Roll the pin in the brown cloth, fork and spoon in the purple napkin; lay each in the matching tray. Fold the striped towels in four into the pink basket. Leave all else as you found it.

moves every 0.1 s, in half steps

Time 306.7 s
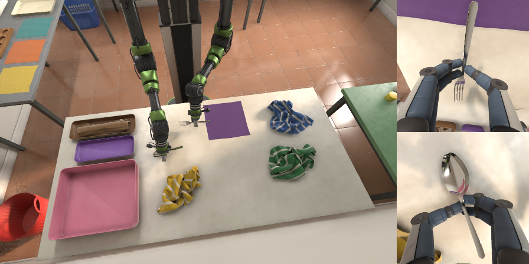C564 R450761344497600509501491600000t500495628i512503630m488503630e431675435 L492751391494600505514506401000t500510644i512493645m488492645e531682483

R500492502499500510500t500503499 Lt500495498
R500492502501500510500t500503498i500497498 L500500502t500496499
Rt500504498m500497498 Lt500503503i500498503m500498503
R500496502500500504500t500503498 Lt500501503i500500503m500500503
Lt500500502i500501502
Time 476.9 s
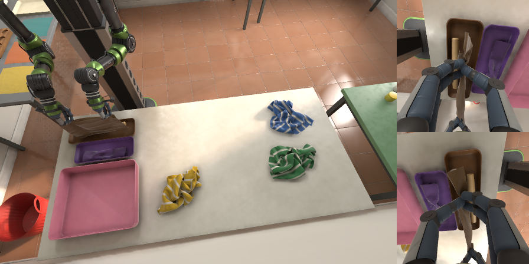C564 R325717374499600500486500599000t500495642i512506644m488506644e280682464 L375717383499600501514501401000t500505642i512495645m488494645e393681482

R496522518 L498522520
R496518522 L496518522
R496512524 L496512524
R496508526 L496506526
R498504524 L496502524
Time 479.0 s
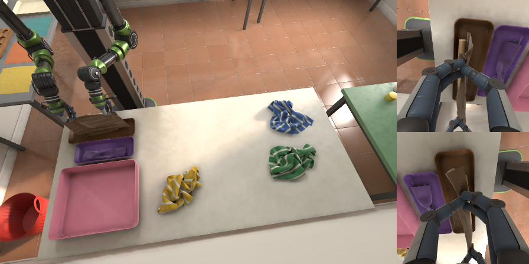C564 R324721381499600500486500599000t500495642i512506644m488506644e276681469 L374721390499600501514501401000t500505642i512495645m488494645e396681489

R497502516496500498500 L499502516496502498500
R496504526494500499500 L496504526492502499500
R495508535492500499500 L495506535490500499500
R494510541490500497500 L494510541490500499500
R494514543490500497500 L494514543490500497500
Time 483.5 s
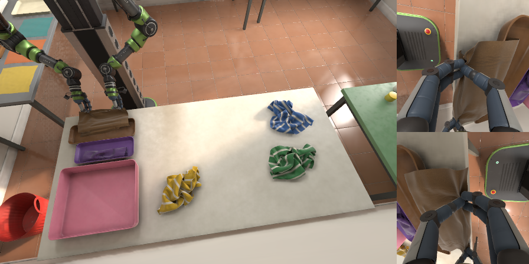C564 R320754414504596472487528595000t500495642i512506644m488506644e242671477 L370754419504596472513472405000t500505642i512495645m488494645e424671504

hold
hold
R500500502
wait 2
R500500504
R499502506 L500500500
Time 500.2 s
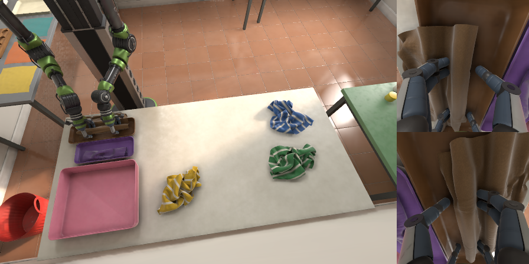C564 R331759379500600500486500599048t500468645i512533646m488533646e280682463 L371759385500600500514500401043t500530644i512470646m488469646e394681482

Rt500499501i500500501m500499501 Lt500504501i500498501m500498501
Ri500499501
Lt500512503i500492502m500492502
Rt500502500i500499500m500499500 Lt500503501i500498501m500498501
Rt500506499i500496499m500496499
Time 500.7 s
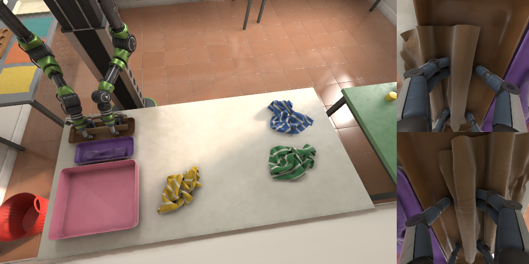C564 R332759379500600500486500599047t500467645i512532647m488532647e280682463 L371759385500600500514500401048t500533646i512469647m488469647e394681482

Rt500501500i500499500m500499500 Lt500498500i500502500m500501500
R500500500t500506499i500494499m500494499 Lt500492498i500506499m500506499
Rt500500501i500498500m500498500 Lt500497499i500502499m500503499
Rt500505499i500496499m500496499 Lt500491498i500507499m500507499
Rt500500501i500498501m500498501 Lt500500501i500500501m500500501
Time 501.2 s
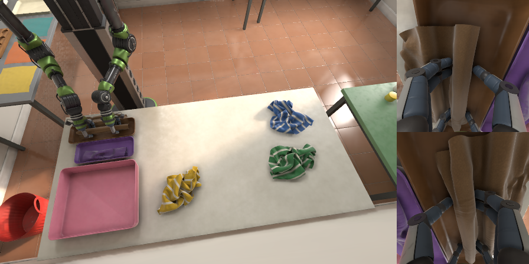C564 R332759379500600500486500599038t500472645i512528646m488528646e280682463 L371759385500600500514500401038t500528645i512472646m488473646e394681482

Rt500504499i500497500m500497500 L500500502t500495500i500504500m500504500
Rt500499501i500499501m500499501 Lt500502501i500499500m500499500
Li500500501m500500501
Rt500501500i500499500m500498500 Lt500499500i500501500m500501500
Rt500508498i500494499m500494499 Lt500493498i500506499m500506499
Rt500514495i500490497m500490497 Lt500487496i500509497m500510497
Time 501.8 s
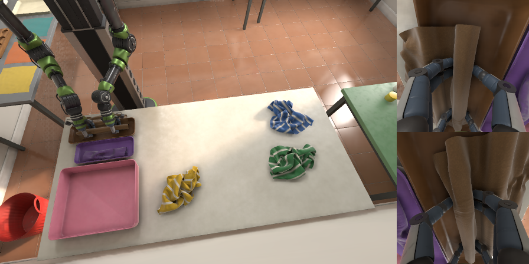C564 R332759379500600500486500599029t500477645i512523646m488524646e280682463 L371759385500600500514500401029t500523644i512477646m488477646e394681482

Rt500502500i500498500m500498500 Lt500501500i500499500m500499500
Ri500499500 Lt500498500i500502500m500502500
Lt500497500
Rt500504499i500497499m500496499 Lt500491498i500507499m500507499
Rt500510497i500493498m500492498 Lt500485495i500512497m500512497
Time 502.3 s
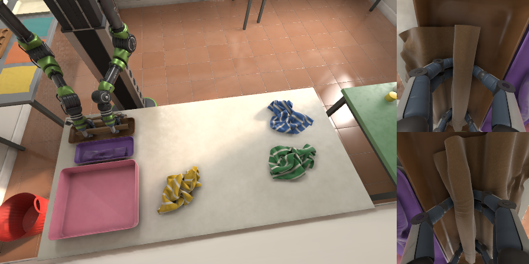C564 R332759378500600500486500599029t500477645i512523646m488523646e280682463 L371759385500600500514500401029t500523645i512477646m488477646e394681482

Rt500515495i500489497m500488497 Lt500484494i500513496m500513496
Rt500516494i500487496m500487496
Rm500487496
Rm500487496
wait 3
R498498504
hold
hold
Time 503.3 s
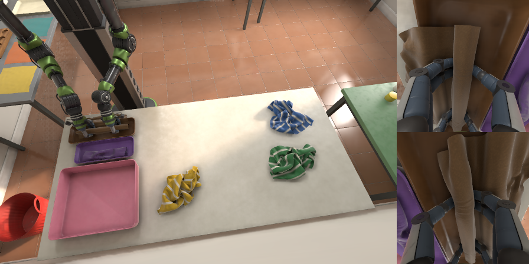C564 R331759379500600500486500599025t500479644i512522646m488522646e280682463 L371759385500600500514500401027t500522644i512477646m488477646e394681482

R500498504
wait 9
R500496502 L500496502
R500494502 L500494502
R500488502 L500488502
R500484502 L498484502
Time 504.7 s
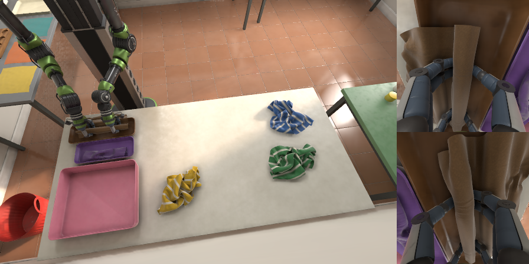C564 R332758379500600500486500599025t500479644i512522646m488522646e279682464 L371759385500600500514500401027t500522644i512477646m488477646e394681482

R498482502 L498480502
R500480502 L498480502
R500478502 L500478502
R500478502 L500478500
R500480502 L500478500
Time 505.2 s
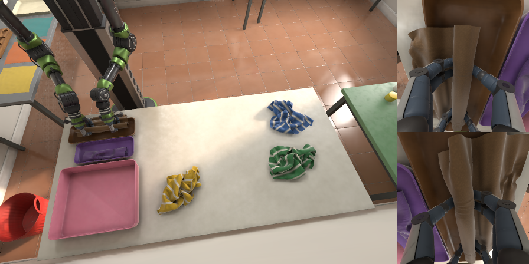C564 R331755379500600500486500599025t500479644i512522646m488522646e279681465 L371755385500600500514500401027t500522644i512477646m488477646e394681483

R500480502 L500480502
R500484502 L500484502
R500486502502498500500 L500488502
hold
hold
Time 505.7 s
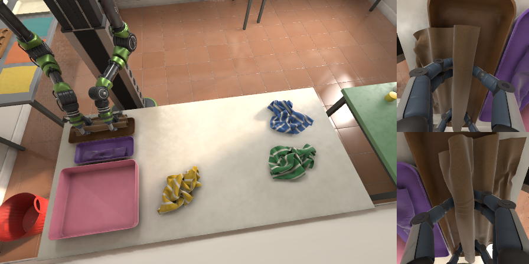C564 R332751379500600500486500599025t500479644i512522646m488522646e279681465 L371752385500600500514500401027t500522644i512477646m488477646e394681484

hold
hold
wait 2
R498490502 L498490502
R498482502 L498480500
R498468502 L498466500
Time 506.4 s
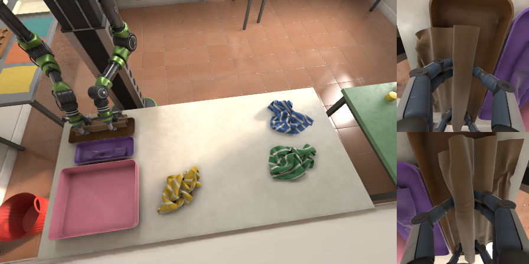C564 R331750379500600501485499599025t500479644i512522646m488522646e278681465 L371750385500600500514500401027t500522644i512477646m488477646e394681484

R500456502 L500456500500500498500
R500446500 L500446500
R500442500 L500442498
R500440500 L500440498
R500440498498500500500 L500440498
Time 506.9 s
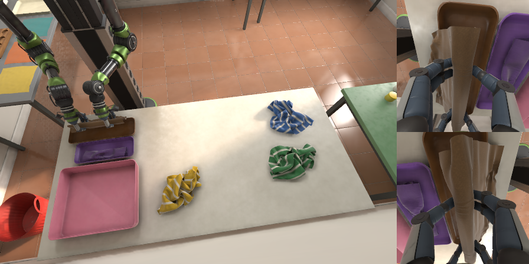C564 R331739379500600500485500599025t500480644i512522646m488522646e278681466 L371738385501600500514500401027t500522644i512477646m488477646e395681484

R502440498 L500440496
R502442498 L500440496
R502442498 L500442496
R502442498 L502442496
R504440496 L501442494
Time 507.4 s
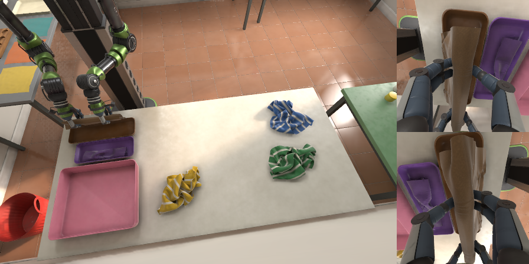C564 R332726378500600499486501599025t500480644i512522646m488522646e279681465 L371726383501600500514500401027t500521644i512477646m488477646e394681483

R504440496 L503442494
R505442493 L503442492
R507442493 L505440491
R509442491 L507440489
R511442491 L509442489
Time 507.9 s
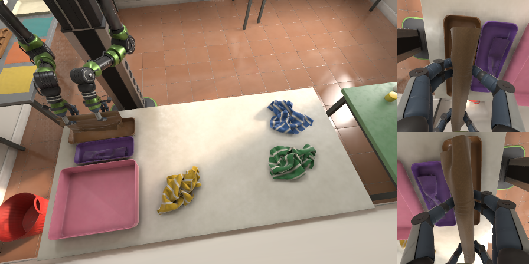C564 R333714376500600499486501599025t500480644i512522646m488522646e281682461 L372714381501600500514500401027t500521644i512478646m488477646e393682479

R511442489 L509442489
R513442489 L511442487
R513442487 L511442487
R515442487 L513444485
R515444487 L513444485
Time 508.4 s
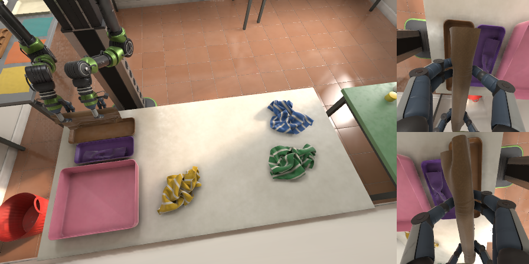C564 R336702372500600499486501599025t500480644i512522646m488522646e286681455 L375702378501600500514500401027t500521644i512478646m488477646e391682473

R515448487 L513448485
R513458489 L511456489
R509468493 L507468491
R506480497 Li500512497
L500490500
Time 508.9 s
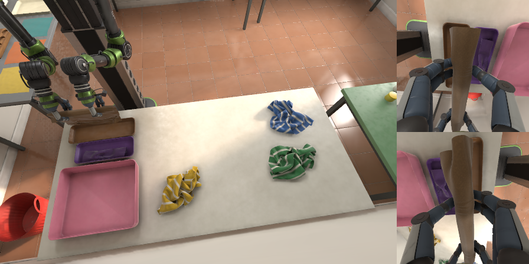C564 R338695370500600500486500599025t500480644i512522646m488522646e290681449 L377695376501600500514500401027t500521644i512478646m488477646e390681467

hold
hold
hold
hold
L498500500
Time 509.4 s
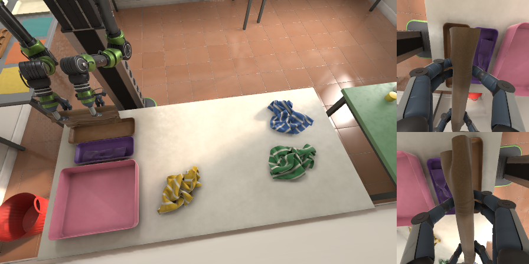C564 R338695370500600500486500599025t500480644i512522646m488522646e290681449 L377695376501600500514500401027t500521644i512478646m488477646e390681467

hold
hold
hold
hold
hold
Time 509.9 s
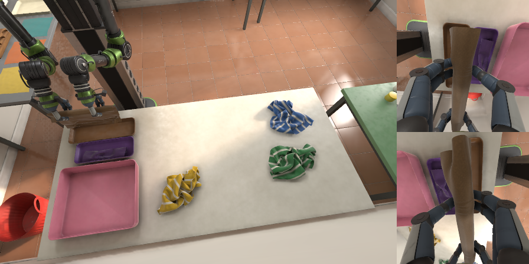C564 R338695370500600500486500599025t500480644i512522646m488522646e290681449 L377695376501600500514500401027t500521644i512478646m488477646e390681467

hold
hold
B500501500
B500502500
B500504500
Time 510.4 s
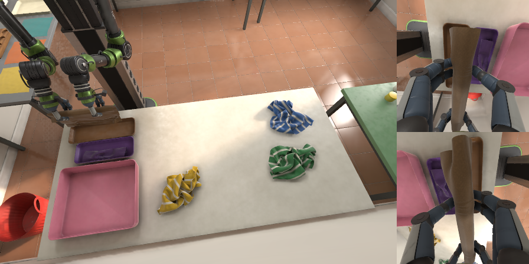C564 R338695370500600500486500599025t500480644i512522646m488522646e291681449 L377695376501600500514500401027t500521644i512478646m488477646e390681467

B500505500
B500506500
B500507500
B500509500
B500509500
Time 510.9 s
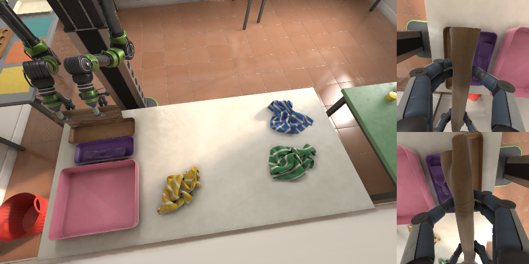C564 R342695371500600500486500599025t500480644i512522646m488522646e294681449 L381695376501600500514500401027t500521644i512478646m488477646e394681467

B500510500
B500510500
B500511500
B500510500
B500510500
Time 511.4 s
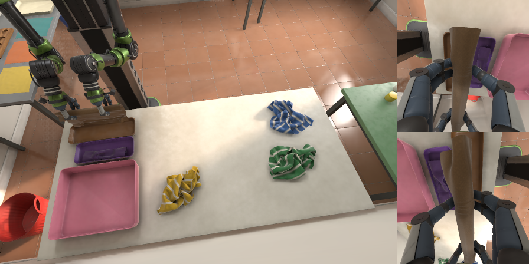C564 R347695372500600500486500599025t500480644i512522646m488522646e300681450 L387695377501600500514500401027t500521644i512478646m488477646e399681468

B500510500
B500510500
B500509500
B500508500
B500507500
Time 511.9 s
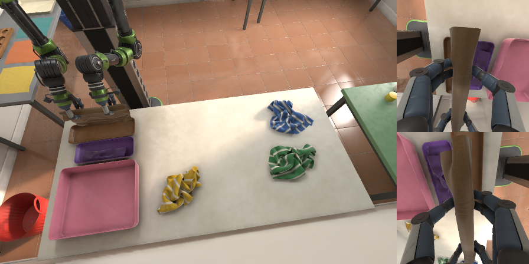C564 R352695372500600500486500599025t500480644i512522646m488522646e305681451 L392695378501600500514500401027t500521644i512478646m488477646e404681469

B500506500
B500505500
B500503500
B500502500
hold
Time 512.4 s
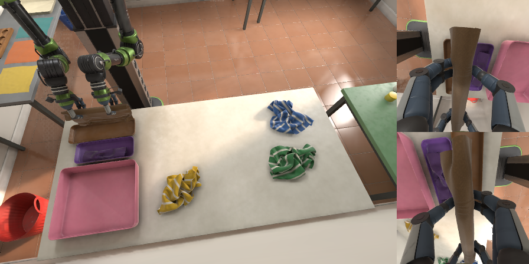C564 R354695372500600500486500599025t500480644i512522646m488522646e307681451 L394695378501600500514500401027t500521644i512478646m488477646e406681469

hold
B500501500
B500503500
B500505500
B500505500
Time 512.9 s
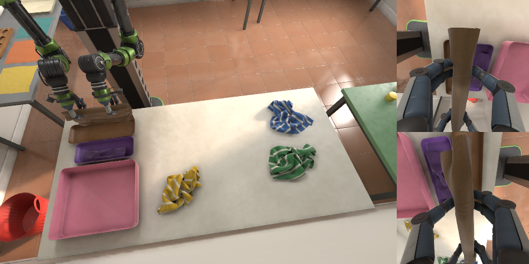C564 R355695373500600500486500599025t500480644i512522646m488522646e308681451 L395695378501600500514500401027t500521644i512478646m488477646e408681469

B500506500
B500507500
B500508500
B500508500
B500509500
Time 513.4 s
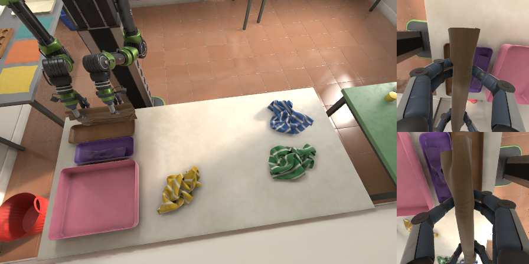C564 R359695373500600500486500599025t500480644i512522646m488522646e312681452 L399695379501600500514500401027t500521644i512478646m488477646e411681470

B500510500
B500510500
B500510500
B499511500
B499511500
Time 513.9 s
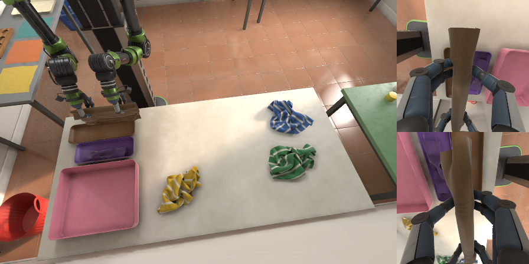C564 R365695374500600500486500599025t500480644i512522646m488522646e317681453 L404695380501600500514500401027t500521644i512478646m488477646e417681471

B500511500
B501510500
B500510500
B500510500
B500510500
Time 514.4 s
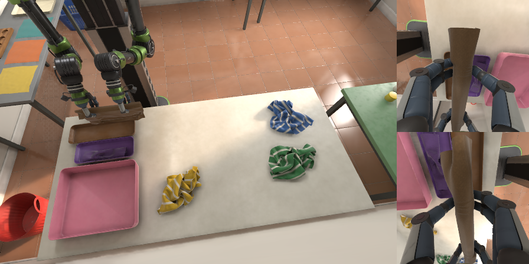C564 R371695375500600500486500599025t500480644i512522646m488522646e323681454 L410695380501600500514500401027t500521644i512478646m488477646e422681471

B500509500
B500508500
B500507500
B500506500
B500506500
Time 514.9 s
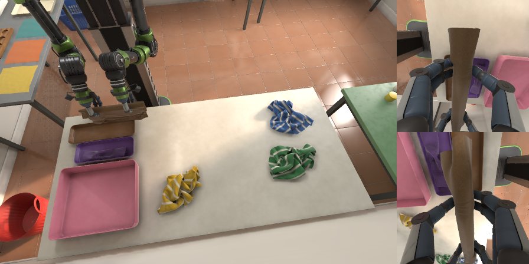C564 R375695375500600500486500599025t500480644i512522646m488522646e327681454 L414695381501600500514500401027t500521644i512478646m488477646e427681472

B500505500
B500504500
hold
B500501500
hold
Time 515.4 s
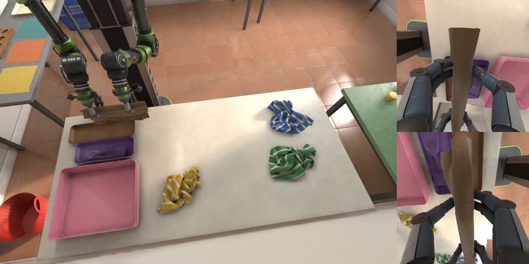C564 R376695376500600500486500599025t500480644i512522646m488522646e329681454 L416695381501600500514500401027t500521644i512478646m488477646e428681472

B500501500
B500502500
B500503500
B500504500
B500506500
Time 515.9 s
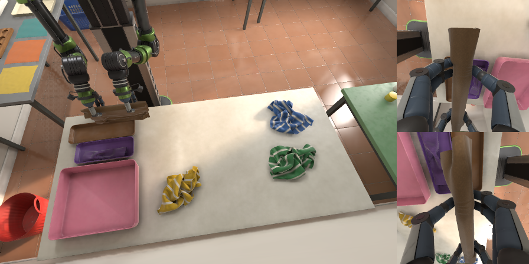C564 R377695376500600500486500599025t500480644i512522646m488522646e330681454 L417695381501600500514500401027t500521644i512478646m488477646e429681472

B500507500
B500507500
B500507500
B500508500
B500509500
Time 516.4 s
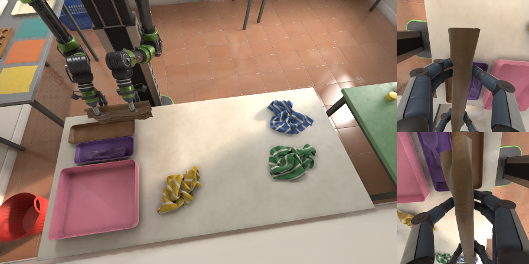C564 R381695376500600500486500599025t500480644i512522646m488522646e334681455 L421695382501600500514500401027t500521644i512478646m488477646e433681473

B500510500
B500510500
B500510500
B500511500
B500511499
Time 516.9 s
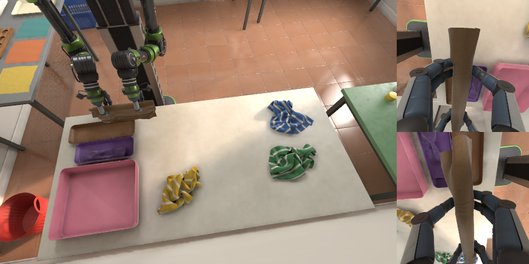C564 R387695377500600500486500599025t500480644i512522646m488522646e339681456 L426695383501600500514500401027t500521644i512478646m488477646e439681474

B500511499
B500510500
B500510501
B500510500
B500510500
